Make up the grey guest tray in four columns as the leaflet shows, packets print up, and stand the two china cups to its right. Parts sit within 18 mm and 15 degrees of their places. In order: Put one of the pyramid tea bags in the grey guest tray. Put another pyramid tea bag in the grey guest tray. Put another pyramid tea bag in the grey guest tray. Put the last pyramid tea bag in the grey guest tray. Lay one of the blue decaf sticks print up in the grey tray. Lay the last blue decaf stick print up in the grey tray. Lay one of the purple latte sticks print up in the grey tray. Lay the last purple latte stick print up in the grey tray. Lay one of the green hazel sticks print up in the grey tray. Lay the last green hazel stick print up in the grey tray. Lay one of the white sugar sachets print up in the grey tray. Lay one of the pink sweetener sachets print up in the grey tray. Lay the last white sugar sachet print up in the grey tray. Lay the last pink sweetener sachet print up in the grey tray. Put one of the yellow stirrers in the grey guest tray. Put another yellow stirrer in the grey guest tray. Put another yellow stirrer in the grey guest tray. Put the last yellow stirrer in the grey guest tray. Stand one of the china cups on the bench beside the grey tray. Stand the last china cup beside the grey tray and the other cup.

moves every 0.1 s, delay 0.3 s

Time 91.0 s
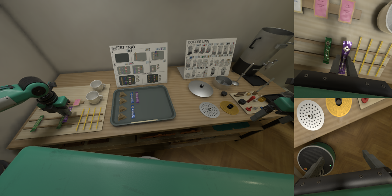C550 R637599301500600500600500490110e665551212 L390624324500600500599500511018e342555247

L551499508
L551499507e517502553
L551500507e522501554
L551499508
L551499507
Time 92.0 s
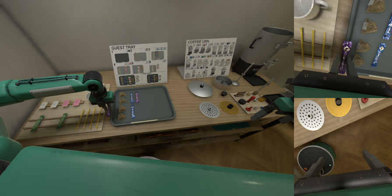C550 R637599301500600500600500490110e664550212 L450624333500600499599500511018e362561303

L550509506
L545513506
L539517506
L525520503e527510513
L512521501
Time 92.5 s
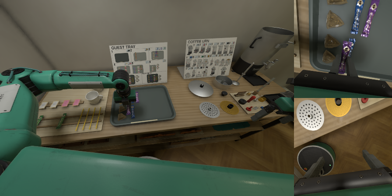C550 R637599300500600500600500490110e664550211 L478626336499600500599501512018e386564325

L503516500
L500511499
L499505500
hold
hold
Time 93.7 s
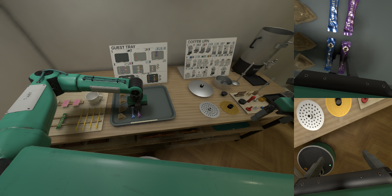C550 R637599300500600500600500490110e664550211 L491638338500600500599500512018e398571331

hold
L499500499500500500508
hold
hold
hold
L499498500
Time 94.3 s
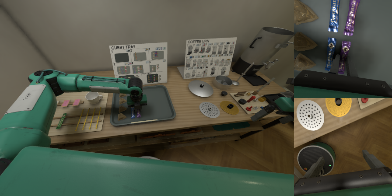C550 R637599300500600500600500490110e664550211 L490638338500600500599500512026e398571331

L499496500
L498490499
L497482498
L487478497
L472478495
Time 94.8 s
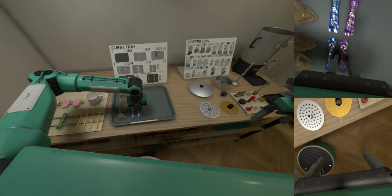C550 R637599300500600500600500490110e664550211 L490637338500600500599500512026e398571331

L459482493
L452487492e457488472
L449491491500501500512e457488467
L448494490
L448497490
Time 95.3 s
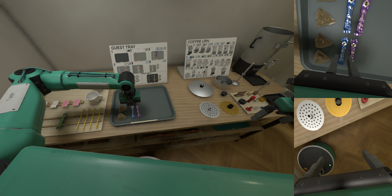C550 R637599300500600500600500490110e664550211 L479627336500600500599500512026e386565325

L448499491
L448499491499501500500
L448500491
L449500491
L448499491
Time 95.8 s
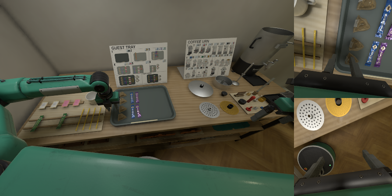C550 R637599300500600500600500490110e664550211 L451625332500600501599500511038e363561303

L448499490
L449500491500501501500
L449500491
L449499491
L448499490
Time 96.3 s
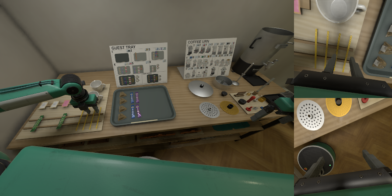C550 R637599301500600500600500490110e665550212 L423625328501600500599499510038e347559274

L449499491500501500500e495495457
L450500492e497497462
L454500492e499498467
L462499492e500500475
L470500494e501499482
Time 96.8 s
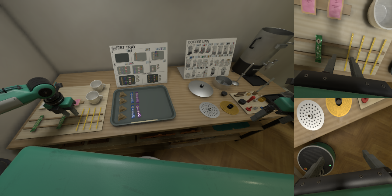C550 R637599301500600500600500490110e665551212 L397625324500600500600500509038e342555247

L481500497
L492500498
L498499499
hold
hold
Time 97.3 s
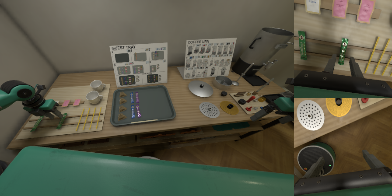C550 R637599301500600500600500490110e665551212 L376625321501600500600499508038e342554235

hold
L501499499
hold
L501499499
hold
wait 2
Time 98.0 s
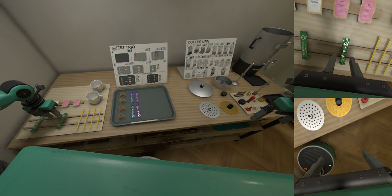C550 R637599301500600500600500490110e665551212 L375625320500600500600500508038e342554234

L501510499
L502520499500499500500
L501522499500498500500
L501519499
L500514499
L500509499501500500480
hold
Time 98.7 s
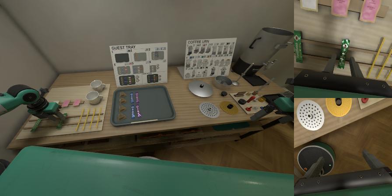C550 R637599301500600500600500490110e665551212 L376632320500600499600500510038e342554236

hold
hold
hold
hold
hold
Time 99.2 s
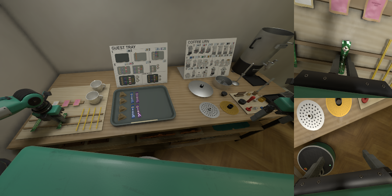C550 R637599301500600500600500490110e665551212 L376636320500600500600500510018e342554238

L500498500
L500496500
L500489499
L502481500
L510474504
L520472507
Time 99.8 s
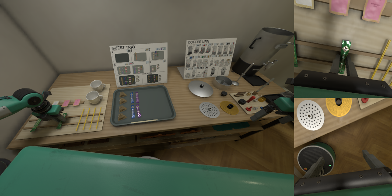C550 R637599301500600500600500490110e665551212 L376636320500600500599500510018e342554237

L528476511
L533481513
L530487512
L524492509
L513496504
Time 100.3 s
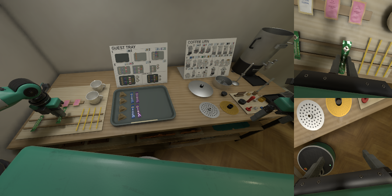C550 R637599301500600500600500490110e665551212 L384623324500600500599500510018e342554241

hold
L500499499
hold
L502499501
L511498504
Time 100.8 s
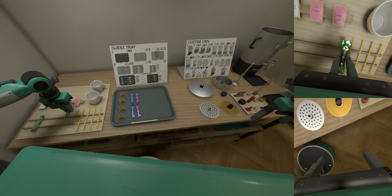C550 R637599301500600500600500490110e665550212 L394619327500600500599500510018e342555250

L523497509
L535497514
L543497517500499500500
L547498519
L549498520e517502556
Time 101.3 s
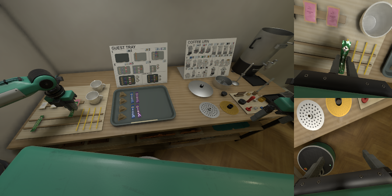C550 R637599301500600500600500490110e665550212 L401619331500600500599500510018e343556256

L550498520e521499556
L550498520
L550499519
L549500520
L549500520
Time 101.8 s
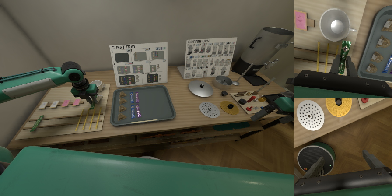C550 R637598301500600500600500490110e665550212 L428617341500600500599500511018e351557284

L550499520
L550499520500500500497e539501542
L550500519500499500509e541499539
L550502519
L549505520501500499500
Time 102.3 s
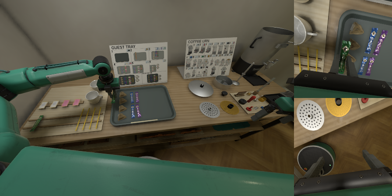C550 R637599300500600500600500490110e664551212 L456617352500600500599500511018e369559311

L548509520
L546515519
L541523516e543511520
L533528513
L520529509
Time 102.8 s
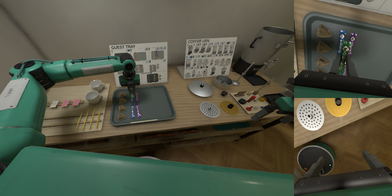C550 R637598300500600500600500490110e664550211 L483620363500600499599500512018e393560330

L507527504
L501520501
L499511499
L499505499
hold
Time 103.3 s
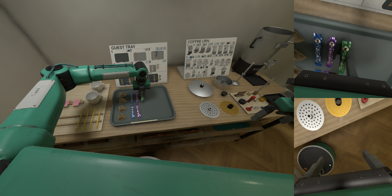C550 R637599300500600500600500490110e664550211 L496636368500600499599500512018e409568336

hold
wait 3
L498499499
hold
hold
hold
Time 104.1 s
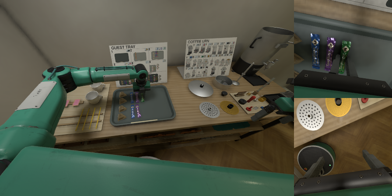C550 R637599300500600500600500490110e664550211 L496638368500600500599500512018e409570336

L499499499500500500508
hold
hold
hold
L499498500
L499496500
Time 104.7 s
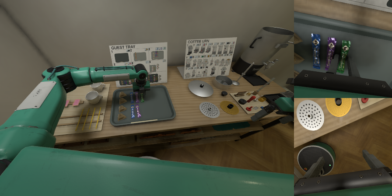C550 R637599300500600500600500490110e664550211 L496638368500600500599500512026e409570336

L499490499
L498481498
L490474496e490486498
L478470492e480483494
L466471488e469485488
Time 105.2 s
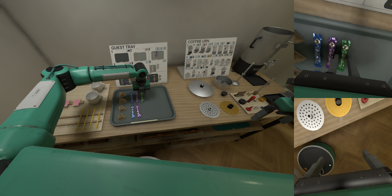C550 R637599300500600500600500490110e664550211 L496635368500600500599500512026e408569336

L457476485e461488482
L451483483500500500512e457490477
L450489482
L449493481
L449497482
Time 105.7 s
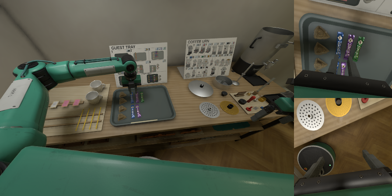C550 R637599300500600500600500490110e664550211 L479621363500600500599500512030e394561330

L449499482
L448500481e462496461
L450500482
L450499482
L449500482
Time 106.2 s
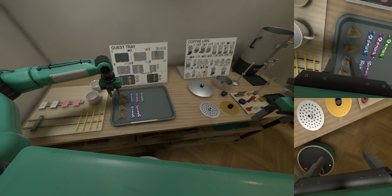C550 R637599300500600500600500490110e664550211 L452618353500600501599500512038e370559312

L450499482
L450499482
L449499482
L450500482
L449500481
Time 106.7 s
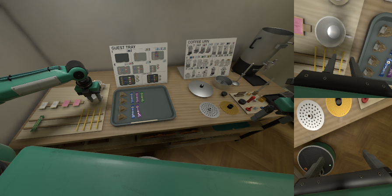C550 R637599300500600500600500490110e664550211 L424619344500600501599500512038e353558288

L449499481
L450499482499501500500
L450499482
L449500482500500501500e496498459
L450500482e498499461
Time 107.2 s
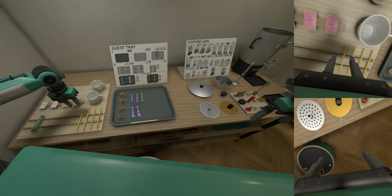C550 R637599301500600500600500490110e665550212 L396619335501600500599499511038e343556260

L450500482e499500465
L450500482
L450503482
L452505483
L455506484
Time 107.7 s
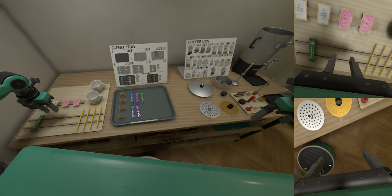C550 R637599301500600500600500490110e665551212 L368619326500600500599500511038e342555238

L464508486e502501486
L475511490
L485509494
L493504497
hold
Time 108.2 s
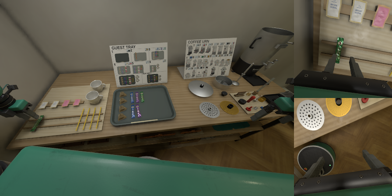C550 R637599301500600500600500490110e665550212 L344622318500600500599500511038e343553226

L501499499500501500500
hold
hold
L499509499
L499519499
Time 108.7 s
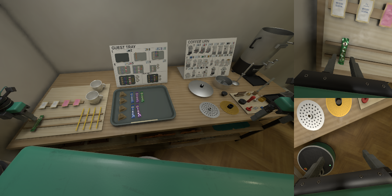C550 R637599301500600500600500490110e665551212 L342625317500600500600500510038e343553225

L499522500
L500519500
L500514499
L500508499500500500480
L500504499
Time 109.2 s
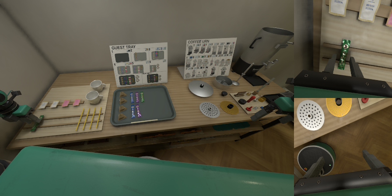C550 R637599301500600500600500490110e665551212 L341633317500600500600500510038e343553226

L500501499501501500500
hold
L501498499500500500500
hold
hold
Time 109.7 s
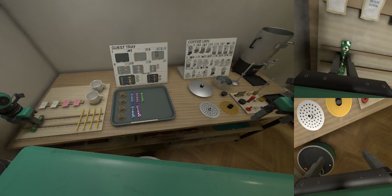C550 R637599301500600500600500490110e665551212 L341636317500600500600500509018e343553228

L500498500
L500496499
L500489499
L503483500
L513481501e500504497
L523481503
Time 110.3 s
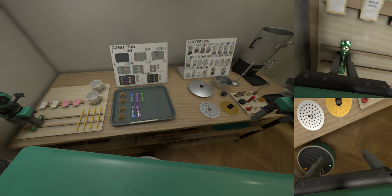C550 R637599301500600500600500490110e665551212 L341635317500600500600500509018e343553228

L531485504
L534489505
L530493504
L524495503
L513498501
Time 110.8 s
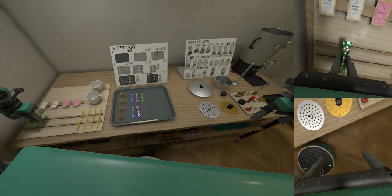C550 R637599301500600500600500490110e665551212 L350627318500600500600500509018e343554227

L504499500
hold
hold
hold
hold
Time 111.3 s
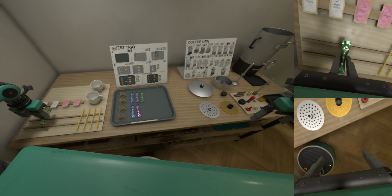C550 R637599301500600500600500490110e665551212 L361625320500600500600500509018e343553229

L501499499
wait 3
L511499501
L524498503
L535497505
L543498506500499500500e497505520
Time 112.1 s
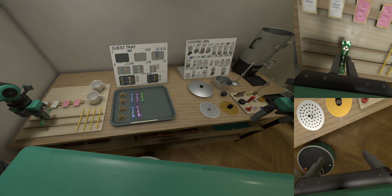C550 R637599301500600500600500490110e665551212 L361625320500600500600500509018e343553229

L548499507
L550498508
L551499507
L551499507
L550499507
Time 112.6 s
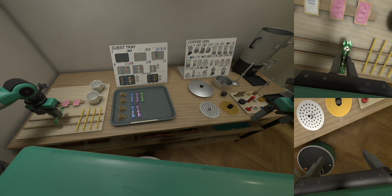C550 R637599301500600500600500490110e665551212 L381624323500600500599500510018e342555239

L550499507
L551500507
L551500507e512504551
L551499507e517502553
L551498507500499500500
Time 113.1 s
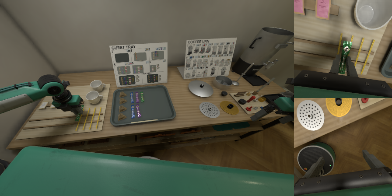C550 R637599301500600500600500490110e665551212 L409623327500600500599500510018e343557261

L550499507
L550500507
L550500507
L550500507e535502548
L551499507501500499500
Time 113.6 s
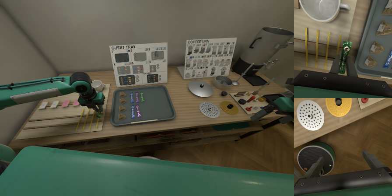C550 R637599301500600500600500490110e664550212 L437623330499600499599501511018e354559290

L550499507
L550501506
L550503507e545504536
L550505507e548503533
L548508507
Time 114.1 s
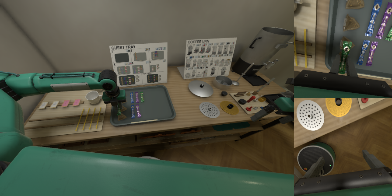C550 R637599300500600500600500490110e664550212 L465624334500600500599500511018e374561316

L544513506
L538517505500499499500
L524520503
L511521501
L502516500
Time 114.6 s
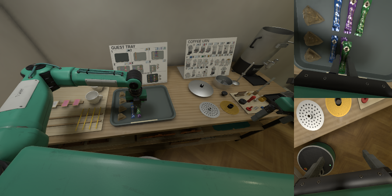C550 R637599300500600500600500490110e664550211 L492628338500600500599500511018e399565333

L499510500
L499504500
hold
hold
hold
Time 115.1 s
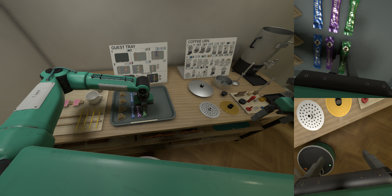C550 R637599300500600500600500490110e664550211 L499637339500600499599500512018e407571335

hold
hold
L498500499
hold
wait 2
L499499499500500500508
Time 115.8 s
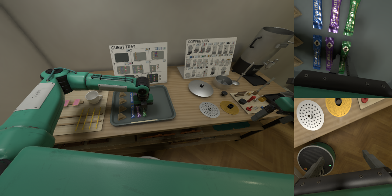C550 R637599300500600500600500490110e664550211 L499637339500600500599500512018e406571335

hold
hold
hold
L500498500
L500496500
L499490499
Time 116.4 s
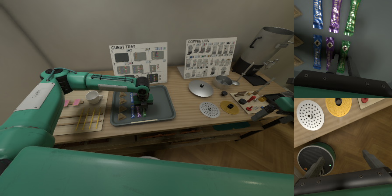C550 R637599300500600500600500490110e664550211 L499637339500600500599500512026e406571335

L497481499
L489473500e489483498
L476470501e479479493
L463471502
L454477502500499500500
